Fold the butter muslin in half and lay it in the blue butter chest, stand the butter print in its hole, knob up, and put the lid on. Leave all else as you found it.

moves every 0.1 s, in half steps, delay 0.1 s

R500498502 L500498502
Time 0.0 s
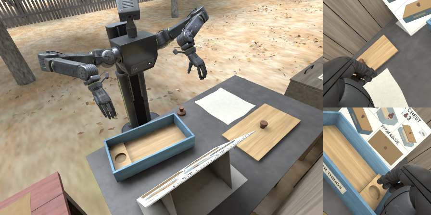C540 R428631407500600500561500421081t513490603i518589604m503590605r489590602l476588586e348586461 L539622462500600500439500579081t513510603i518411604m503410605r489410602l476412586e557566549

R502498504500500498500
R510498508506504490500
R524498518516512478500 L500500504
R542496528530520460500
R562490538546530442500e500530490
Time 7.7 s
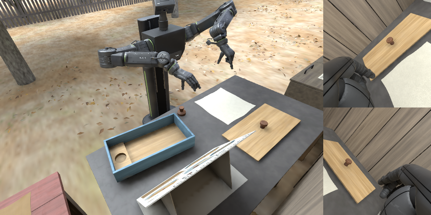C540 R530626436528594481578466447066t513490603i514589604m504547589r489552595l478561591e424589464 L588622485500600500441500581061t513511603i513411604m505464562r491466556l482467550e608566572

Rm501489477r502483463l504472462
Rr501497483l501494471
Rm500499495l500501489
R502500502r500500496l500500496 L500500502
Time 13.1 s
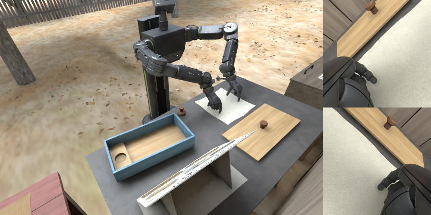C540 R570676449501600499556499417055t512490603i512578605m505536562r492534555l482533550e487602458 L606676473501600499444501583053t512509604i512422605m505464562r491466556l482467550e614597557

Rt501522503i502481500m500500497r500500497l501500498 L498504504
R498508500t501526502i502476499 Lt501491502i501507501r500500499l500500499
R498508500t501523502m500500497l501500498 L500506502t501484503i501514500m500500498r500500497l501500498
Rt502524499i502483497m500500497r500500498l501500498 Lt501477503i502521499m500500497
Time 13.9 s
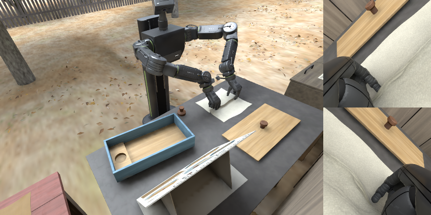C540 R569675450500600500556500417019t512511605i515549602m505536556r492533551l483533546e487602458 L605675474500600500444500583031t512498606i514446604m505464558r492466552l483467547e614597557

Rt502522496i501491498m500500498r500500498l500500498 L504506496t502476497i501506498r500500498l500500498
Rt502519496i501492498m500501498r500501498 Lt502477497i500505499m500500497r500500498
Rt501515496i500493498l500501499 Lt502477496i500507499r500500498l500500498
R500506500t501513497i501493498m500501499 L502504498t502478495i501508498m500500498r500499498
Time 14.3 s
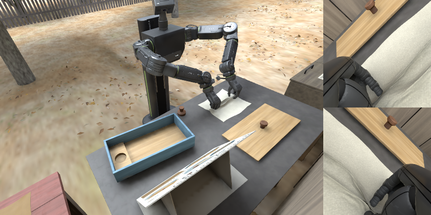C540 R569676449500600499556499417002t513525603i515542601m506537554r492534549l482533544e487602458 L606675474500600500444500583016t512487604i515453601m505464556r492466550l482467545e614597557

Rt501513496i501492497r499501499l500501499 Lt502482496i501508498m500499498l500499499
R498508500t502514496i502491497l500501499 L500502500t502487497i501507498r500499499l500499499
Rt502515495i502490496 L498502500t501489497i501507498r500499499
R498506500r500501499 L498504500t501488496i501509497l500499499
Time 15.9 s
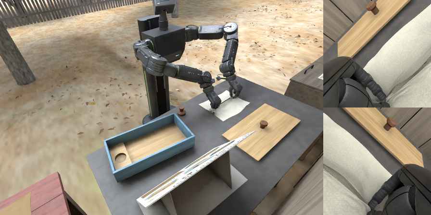C540 R570675449501600499556498417000t510527604i515539603m506538553r492536547l482535543e487601458 L606675473501600499444501583000t512474604i515461603m505463553r491464547l482465543e614597558

hold
Ri502486493 Lt502480493
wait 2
Li503513494
Rt505521493
R496498498 L498498502
R496472498 L498472502t503478492i503513493
R496438498 L498438502
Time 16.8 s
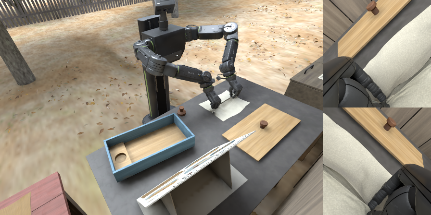C540 R570674449501600499556499417000t509528604i515539604m506538553r492536547l482535543e487601458 L606675473501600499444501583000t512474604i515462603m505463553r491464547l482465543e614597558

R496398500e484442500 L498398502i503514493e498440520
R496370502502500502500i503485493e482428504 L498370504
R496358502e482422508 L498358504502500502500
R492358506 L492356508
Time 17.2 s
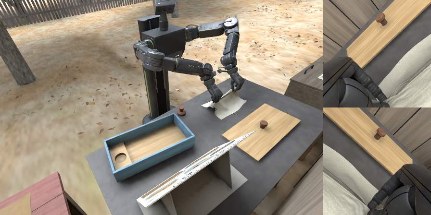C540 R570657449500600500556499417000t509529604i515538604m506538553r492536547l482535543e484591458 L606657473501600499444501583000t512474604i515462604m505463553r491464547l482465543e614587562

R482362514502498502500t506520492i503485492 L480360514t503478492
R462374526 L458372530502498500500
R438394544500494500500e438432508 L434394550502496500500
R416420556500492500500e424430510 L412420566502492500500e486446532
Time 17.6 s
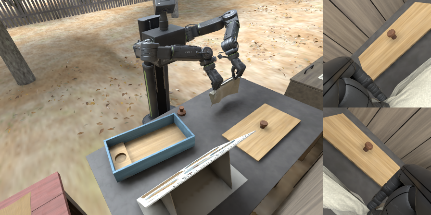C540 R565636452500600500557500418000t509528604i515538604m506538553r492536547l482535543e477580459 L601636477500600500443500582000t512474605i515462604m505463553r491464547l482465543e612577567

R402448566500490500500e416440512 L396446578500492500500e486450528
R404468566e420446514 L398468578500492500500e486458520
R418484556502494502500e434458516 L412482566502494500500e484464512
R440492542e454470512 L438490548502494500500e484468506
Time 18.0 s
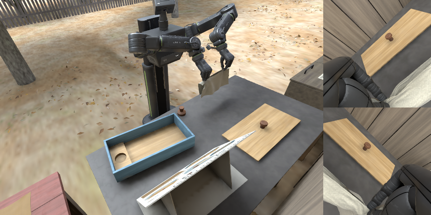C540 R551629462501600500560499420000t509528604i515538604m506538553r492536547l482535543e464570461 L586629489500600499440501580000t512474605i515462604m505463553r491464547l482465543e610569572

R466498524502496502500 L464496528e488478502
L484498514
R494500504
hold
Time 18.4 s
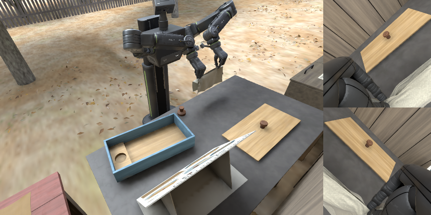C540 R547628465500600500562500421000t509528604i515538604m506538553r492536547l482535543e460568462 L581628492500600500438500579000t512474605i515462604m505463553r491464547l482465543e609566572

hold
hold
hold
hold
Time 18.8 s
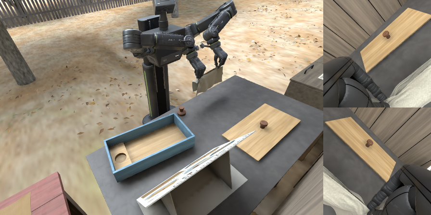C540 R547628465500600501562501421000t509528604i515538604m506538553r492536547l482535543e460568462 L581628492500600500438500579000t512474605i515462604m505463553r491464547l482465543e608566572

hold
hold
hold
hold
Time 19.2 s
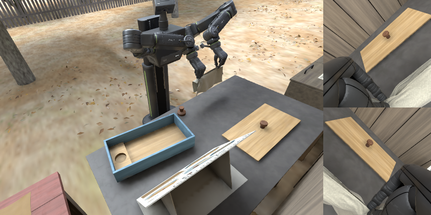C540 R547628465500600501562501421000t509528604i515538604m506538553r492536547l482535543e460568462 L581628492500600500438500579000t512474605i515462604m505463553r491464547l482465543e608566572

hold
hold
hold
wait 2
B500498499
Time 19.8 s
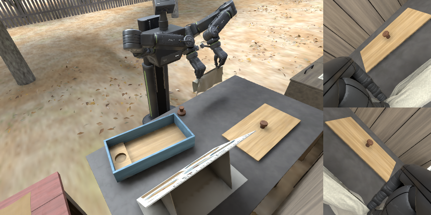C540 R547628465500600501562501421000t509528604i515538604m506538553r492536547l482535543e460568462 L581628492500600500438500579000t512474605i515462604m505463553r491464547l482465543e608566572

B500492497
B500481494
B500470490
B500460487
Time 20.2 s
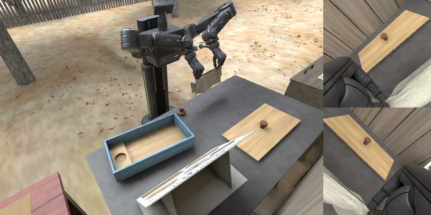C540 R542628462499600500561501421000t509528604i515538604m506538553r492536547l482535543e457568461 L577628489500600500439500579000t512474605i515462604m505463553r491464547l482465543e606566569

B500452483
B499445481
B499439479
B499434478
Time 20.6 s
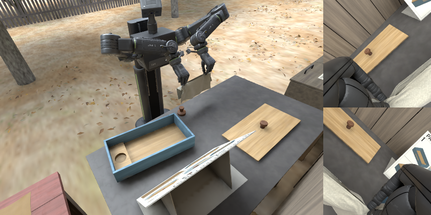C540 R515628445500600501556501417000t509528604i515538604m506538553r492536547l482535543e429568449 L552628470500600500444500583000t512474605i515462604m505463553r491464547l482465543e584566548

B499432476
B499431476
B499432476
B499435478
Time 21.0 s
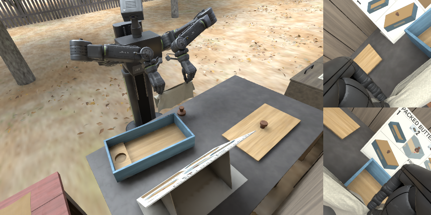C540 R482628428500600501550501414000t509528604i515538604m506538553r492536547l482535543e397568437 L520628450500600500450500586000t512474605i515462604m505463553r491464547l482465543e558566525

B499439479
B499445481
B499453483
B500462487
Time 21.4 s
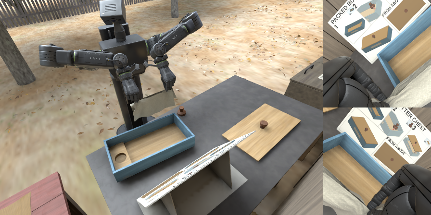C540 R454628415500600501546501411000t509528604i515538604m506538553r492536547l482535543e370568430 L493628435501600501454500589000t512474605i515462604m505463553r491464547l482465543e536566509

B500471490
B500482494
B500492497
Li503515492
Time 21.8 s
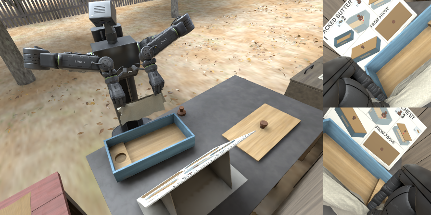C540 R444629411500600501544501410000t509528604i515538604m506538553r492536547l482535543e361568427 L484628430501600501456500590000t512474605i515462604m505463553r491464547l482465543e529566503

hold
hold
hold
hold
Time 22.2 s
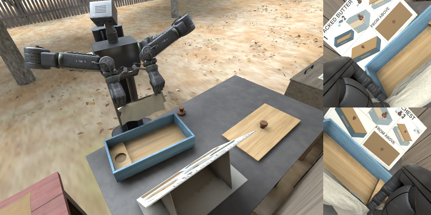C540 R445628411500600501544501410000t509528604i515538604m506538553r492536547l482535543e360568427 L485628431500600500456500590000t512474605i515462604m505463553r491464547l482465543e528566503

hold
hold
hold
hold
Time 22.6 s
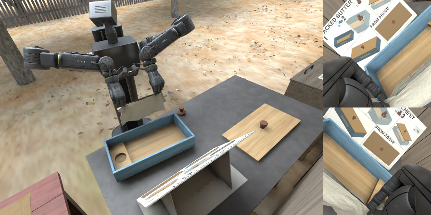C540 R445628411500600501544501410000t509528604i515538604m506538553r492536547l482535543e360568427 L484628431500600500456500590000t512474605i515462604m505463553r491464547l482465543e528566503

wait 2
R504526496 L504526496
R508552488 L508552488
R514578474 L516578474502500500500
R520588462502500500500 L520590462504500502500
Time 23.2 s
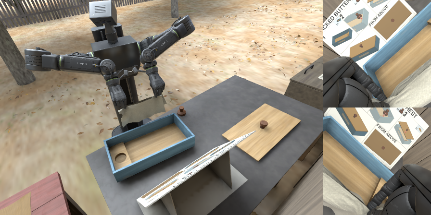C540 R446633410500600501544501410000t509528604i515538604m506538553r492536547l482535543e361570426 L485633429500600500456500590000t512474605i515462604m505463553r491464547l482465543e528568502

R526584450506500502500e540544474 L526584452506500504500e498544458
R528572442510500504500 L530572444508500506500
R532556436512500506500 L534556438512500506500
R532544434512500506500 L534546434514500506500
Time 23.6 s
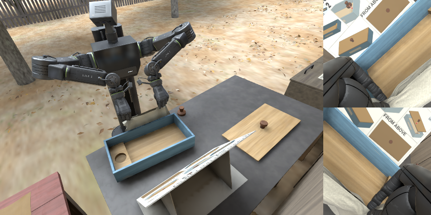C540 R450647401497600506543506410000t509528604i515538604m506538553r492536547l482535543e368578421 L490647420498600506456494590000t512474605i515462604m505463553r491464547l482465543e528576493

R532540434512500506500 L532540434514500506500
R530538438512500506500 L530540438512500508500
R528540442512500506500 L528542444512500508500
R526542448512500504500 L528542448510500506500
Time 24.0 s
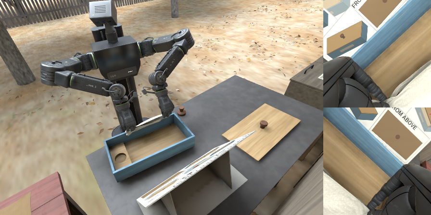C540 R455653392494599512543514411000t509529604i515538604m506538553r492536547l482535543e374583420 L494653411494599513457486589000t512474605i515462604m505463553r491464547l482465543e526581488

R524544450512500504500e550540494 L526544452510500506500e476538460
R522544454510500504500 L524542454510500504500
R520542456508500504500 L522542456508500504500
R520538458508500504500 L520538458508500504500
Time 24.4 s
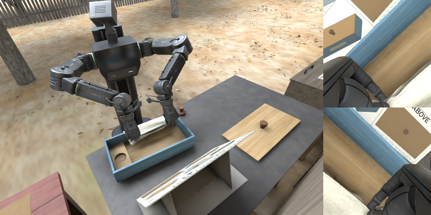C540 R459660384491598519543521412000t509529604i515538604m506538553r492536547l482535543e382589418 L498660403491598520457478588000t512474605i515462604m505463553r491464547l482465543e523587482

R518534460 L520536460
R518532460506500502500 L520532460504500502500
R518528462 L520528462504500502500
R518524462504500502500 L518524464
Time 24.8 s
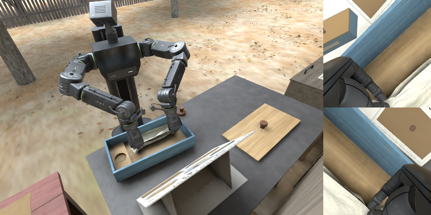C540 R462667376489597524542526413000t509529604i515538604m506538553r492536547l482535543e391598418 L502667396489597524458474587000t512474605i515462604m505463553r491464547l482465543e518595476

R516520466 L518522466502500502500
R514518470 L516518470
R510512480 L512510480
L506506490
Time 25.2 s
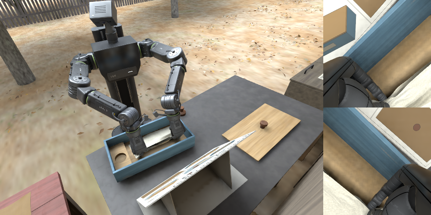C540 R465670371488596525542528414000t509529604i515538604m506538553r492536547l482535543e397604420 L505670390488596525458472586000t512474605i515462604m505463553r491464547l482465543e514601472

hold
R498498500
hold
hold
hold
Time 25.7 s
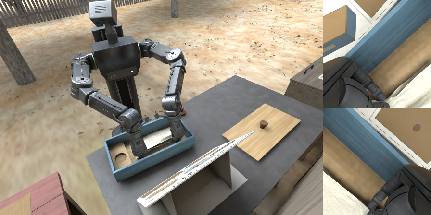C540 R465671370488596525542527413000t509529604i515538604m506538553r492536547l482535543e398604420 L505671390488596524458473587000t512474605i515462604m505463553r491464547l482465543e514601472

Rt505518494i502488494m500500501 Lt502481493i502512494m500500501
Rt504507498i500501499m500499504r500499501l500500502 Lt501491497i500499499m500500504r501502502l500500502
Rt503495500i498516501m500499507r500499504l501498506 Lt501503500i498484502m500500505r500501504l501502506
Rt503490500i497520501m500501506r500498505 Lt500507500i497480501m500500505r500501505l500501505
Rt503488501i498520501m500500505l500499503 Lt500511501i498480501l500501503
Rt501493501i499510501r500500502l500500502 Lt500507500i499490500m500500502l500500501
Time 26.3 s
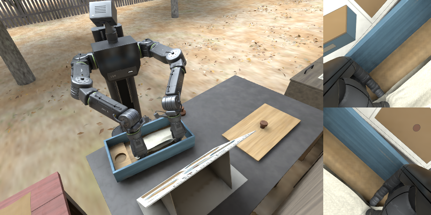C540 R465671370488596525542527413010t512523604i513554605m506537559r492534551l482533548e398604420 L505671390488596524458473587010t513477604i513446605m505463558r491466552l482467548e514601472

Ri500503500m500499502r500500502 Lt500502500i500497500m500500502r500500502l500500501
Ri500499500 Li500501500
R498488504498500498500r500500502l500500501 L498488504498500498500m500500502r500500502l501500501
R496472508494500496500 L496472508494500496500
